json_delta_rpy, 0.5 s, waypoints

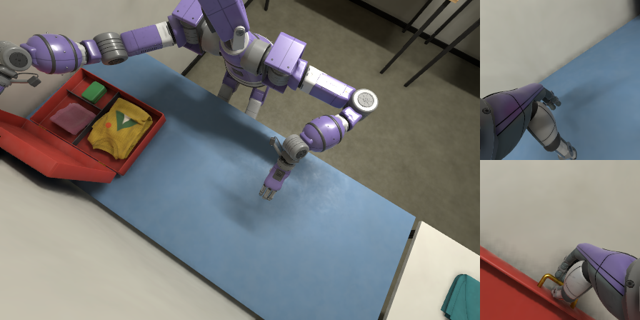R 765 -456 1208, 64 -2 -76, 76 -3 64, 17, tips 15 31 125, 21 63 126, 4 62 125, -13 63 121. L 430 351 928, -1 0 -100, -100 1 1, 84, tips 15 3 124, 21 -97 126, 4 -96 125, -13 -97 122. Base. Camera 725 295 1899, -32 -9 -94, -47 88 8

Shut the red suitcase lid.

{"right": {"position": {"x": 1.7, "y": 0.0, "z": -2.4}, "rotation": {"roll": -0.3, "pitch": 0.4, "yaw": 0.0}, "grip": 0.00, "thumb": {"thumb_x": 0.1, "thumb_y": 9.7, "thumb_z": -0.4}, "index": {"index_x": 0.1, "index_y": -10.0, "index_z": 0.3}, "middle": {"middle_x": 0.0, "middle_y": -9.9, "middle_z": 0.6}, "ring": {"ring_x": 0.5, "ring_y": -7.3, "ring_z": 0.1}}, "left": {"position": {"x": -0.2, "y": -0.5, "z": 0.1}, "rotation": {"roll": 0.5, "pitch": 0.1, "yaw": 0.0}, "thumb": {"thumb_x": 0.1, "thumb_y": 0.6, "thumb_z": -0.1}, "index": {"index_x": -0.1, "index_y": -0.5, "index_z": -0.1}, "middle": {"middle_x": 0.1, "middle_y": -0.8, "middle_z": 0.0}, "ring": {"ring_x": 0.0, "ring_y": -0.2, "ring_z": 0.0}}, "base": {"forward": -0.1, "left": 0.0, "turn_left": 0.0}}
